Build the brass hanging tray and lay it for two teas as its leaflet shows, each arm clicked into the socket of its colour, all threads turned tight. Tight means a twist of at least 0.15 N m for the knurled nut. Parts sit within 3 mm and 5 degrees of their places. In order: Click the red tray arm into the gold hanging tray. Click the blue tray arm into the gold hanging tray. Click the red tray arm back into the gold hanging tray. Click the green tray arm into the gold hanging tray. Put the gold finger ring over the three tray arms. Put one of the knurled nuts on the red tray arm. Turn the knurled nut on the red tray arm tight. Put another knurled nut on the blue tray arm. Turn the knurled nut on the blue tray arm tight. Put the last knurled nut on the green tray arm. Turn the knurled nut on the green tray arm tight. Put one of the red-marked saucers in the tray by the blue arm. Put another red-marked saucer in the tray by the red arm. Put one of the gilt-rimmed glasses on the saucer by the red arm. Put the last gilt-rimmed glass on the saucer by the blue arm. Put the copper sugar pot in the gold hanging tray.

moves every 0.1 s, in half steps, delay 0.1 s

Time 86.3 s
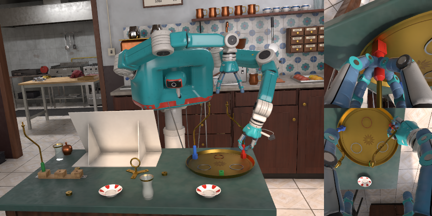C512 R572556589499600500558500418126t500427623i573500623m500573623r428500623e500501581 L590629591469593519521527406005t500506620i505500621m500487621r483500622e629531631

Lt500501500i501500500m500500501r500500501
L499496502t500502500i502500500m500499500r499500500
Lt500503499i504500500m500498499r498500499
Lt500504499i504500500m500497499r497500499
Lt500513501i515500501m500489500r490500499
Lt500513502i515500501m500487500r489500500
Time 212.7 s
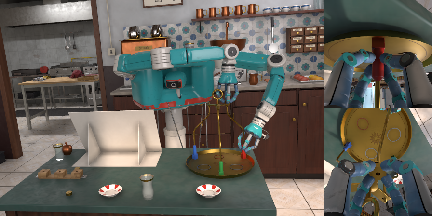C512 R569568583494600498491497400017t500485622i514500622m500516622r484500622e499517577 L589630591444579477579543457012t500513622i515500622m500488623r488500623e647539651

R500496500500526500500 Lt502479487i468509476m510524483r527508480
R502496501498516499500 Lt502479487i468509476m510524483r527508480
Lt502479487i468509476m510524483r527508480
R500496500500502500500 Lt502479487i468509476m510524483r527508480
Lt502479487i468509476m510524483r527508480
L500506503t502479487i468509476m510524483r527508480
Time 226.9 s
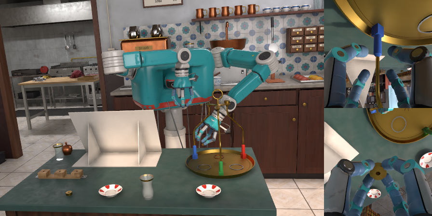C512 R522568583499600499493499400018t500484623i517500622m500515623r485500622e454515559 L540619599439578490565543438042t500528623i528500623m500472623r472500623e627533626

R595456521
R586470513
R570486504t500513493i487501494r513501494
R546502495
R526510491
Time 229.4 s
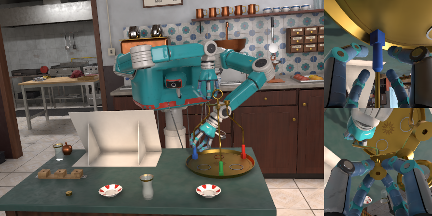C512 R548563586499600499493499400018t500484623i517500623m500515623r485500623e479513565 L533627599440579491565543437042t500528623i528500623m500472623r472500623e621541623

R500506503i488501494r513501494 L494508500t500496500i496500500m500505500r505500500
R500504503i488502494r513501494 Lt500496500i496500500m500505500r505500500
Ri488502494r513502494 Lt500496500i496500500m500505500r505500500
Ri488502495r513502494 Lt500496500i496500500m500505500r505500500
Ri488502495r513502494 Lt500496500i496500500m500505500r505500500
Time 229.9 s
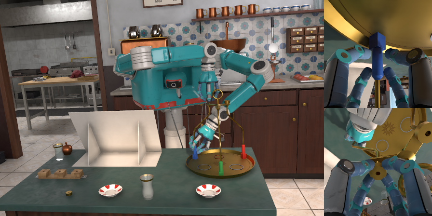C512 R548565586499600499493499400018t500484623i517500623m500515623r485500623e479514565 L532630598440579491565543437029t500522623i522500623m500479623r479500623e619543622

Ri488502495r513502494 Lt500496500i496500500m500505500r505500500
Ri488502494r513502494 Lt500496500i496500500m500505500r505500500
Ri488502494r513502494 Lt500496500i495500500m500505500r505500500
Ri488502494r513502494 Lt500496500i495500500m500506500r506500500
Ri488502494r513502493 L499498502t500496500i495500500m500501499r506500499
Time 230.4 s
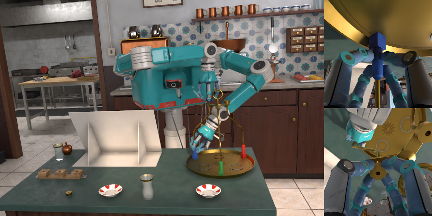C512 R548565586499600499493499400018t500484623i516500623m500515623r485500623e479514565 L532630598440579491565543437017t500516623i517500623m500485624r486500624e619543622

Ri488502494r513502493 L499502502t500496498i493500497m500509496r508500496
Ri488502494r513502493 L499504502t500487492i480500488m500522486r520500487
Ri488502495r513502494 L499506502t500480486i470500478m500532476r530500476
Ri488502495r513502494 L499506502t500479485i468500475m500533473r532500473
Ri488502495r513502494 L499506502t500480487m500532475r532500475
Ri488502494r513502494 L500506500i469500477
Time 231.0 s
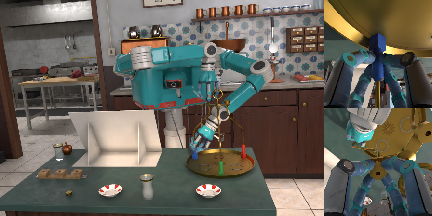C512 R548565586499600499493499400018t500484623i517500623m500515623r485500623e479514565 L532630598440579491565543438011t500512621i515500622m500488623r488500623e619543622

Ri488502494r513502494
Ri488502494r513502494
Ri488502495r513502494
Ri488502495r513502494
Ri488502495r513502494
R499500502t500514492i488502494m501481489r513502494 L500508500
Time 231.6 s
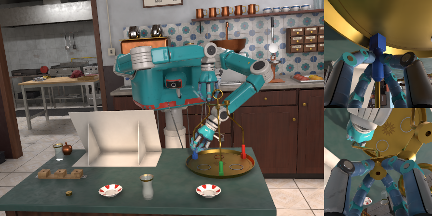C512 R548565586499600499493499400018t500484623i517500623m500515623r485500623e479514565 L532630598440579491565543438011t500512621i515500622m500488623r488500623e619543622

R498502499500500497500i488502494m501481489r513502494
R498504499i488502494m501481489r513502494
R498504499i488502495m501481489r513502494
R499504502t500513493i488502495m501481489r513502494
R500498500i489502495m501481489r513502494
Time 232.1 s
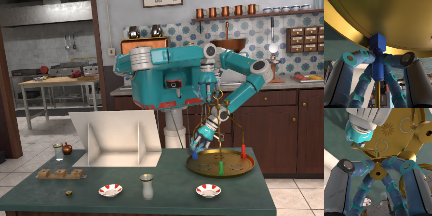C512 R548566586501600499493499400018t500484622i516500623m500515623r485500623e478515564 L532630598440579491565543438011t500512621i515500622m500488623r488500623e619543622

Ri488502495r513502494
Ri488502495r513502494
R499498502i488502495r513502494
Ri488502494r513502494
Ri488502494r513502494
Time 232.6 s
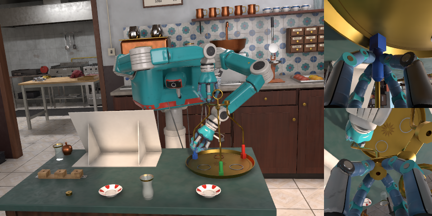C512 R548566586501600499493499400018t500484622i517500623m500515623r485500623e478515564 L532630598440579491565543438011t500512621i515500622m500488623r488500623e619543622

Ri488502494r513502494 Lt500481488i469499476r532499474
Ri488502495m501480489r513502494
R499500502i488502495m501480489r513502494
Ri488503495m501480489r513502494
Ri488503494m501480489r512503494
R500502500i488503494m501480489r512503494
R499500502i488503494m501480489r512503494
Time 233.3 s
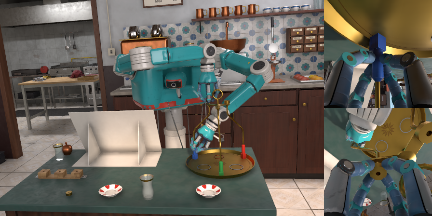C512 R548566586501600499493499400018t500484622i517500623m500515623r485500623e478515564 L532630598440579491565543437011t500512621i515500622m500488623r488500623e619543622

R499498502i489503495m501480489r513503494
R500498500i489503495m501480489r512503494
R501496498i488503495m501480489r512503494
R497494500i488503495m501480489r512503494
R496496502i488503495m501480489r512503494
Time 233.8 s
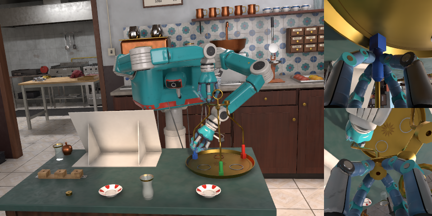C512 R548566586500600499493499400018t500484622i517500623m500515623r485500623e479515564 L532630598440579491565543438011t500512621i515500622m500488623r488500623e619543622

Ri488503495m501480489r512503494
R500502500i488503494m501480489r512503494
R500502500i488503494m501480489r512503494
R500502500i488503494m501480489r512503494
Ri489503495m501480489r512503494
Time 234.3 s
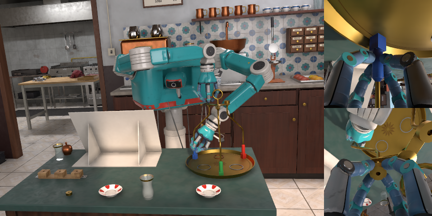C512 R548566586501600499493499400018t500484622i516500623m500515623r485500623e478515564 L532630598440579491565543438011t500512621i515500622m500488623r488500623e619543622

R499500502i489503495m501480489r512503494
R502498504i489503495m501480489r512503494
Ri488503495m501480489r512503494
R502496501i488503495m501480489r512503494
R503494500i488503495m501480489r512503494
